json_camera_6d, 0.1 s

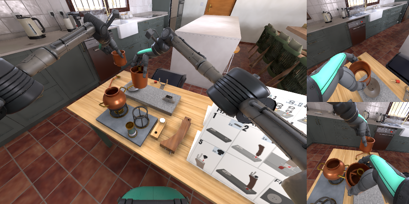R -82 -167 551, -38 83 42, -68 -55 48, 88, tips 14 -7 124, 20 95 126, 4 98 126, -13 95 123, -28 93 108. L -211 -287 611, 35 38 85, 68 53 -51, 68, tips 15 -7 125, 23 -90 125, 6 -90 125, -10 -43 56, -22 -41 51. Base. Head 0 38. Camera 1291, 0 -70 -71
{"right": {"position": [-0.082, -0.167, 0.551], "rotation": [-0.626, 0.105, -0.772, -0.682, -0.554, 0.477], "gripper": 0.088, "thumb": [0.014, -0.007, 0.124], "index": [0.020, 0.095, 0.126], "middle": [0.004, 0.098, 0.126], "ring": [-0.013, 0.095, 0.123], "little": [-0.028, 0.093, 0.108]}, "left": {"position": [-0.211, -0.287, 0.611], "rotation": [0.644, -0.761, 0.071, 0.678, 0.526, -0.514], "gripper": 0.068, "thumb": [0.015, -0.007, 0.125], "index": [0.023, -0.090, 0.125], "middle": [0.006, -0.090, 0.125], "ring": [-0.010, -0.043, 0.056], "little": [-0.022, -0.041, 0.051]}, "base": [0.000, 0.000, 0.000], "head": [-0.001, 0.663]}

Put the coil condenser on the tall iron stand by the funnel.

{"right": {"position": [-0.084, -0.167, 0.552], "rotation": [-0.628, 0.106, -0.771, -0.682, -0.553, 0.479], "gripper": 0.073, "thumb": [0.014, 0.030, 0.126], "index": [0.020, 0.075, 0.127], "middle": [0.005, 0.080, 0.124], "ring": [-0.012, 0.089, 0.122], "little": [-0.028, 0.093, 0.108]}, "left": {"position": [-0.213, -0.287, 0.613], "rotation": [0.644, -0.762, 0.069, 0.677, 0.525, -0.516], "gripper": 0.053, "thumb": [0.018, -0.038, 0.120], "index": [0.022, -0.073, 0.124], "middle": [0.006, -0.075, 0.123], "ring": [-0.011, -0.043, 0.055], "little": [-0.021, -0.041, 0.052]}, "base": [-0.018, -0.031, 0.049], "head": [-0.002, 0.663]}
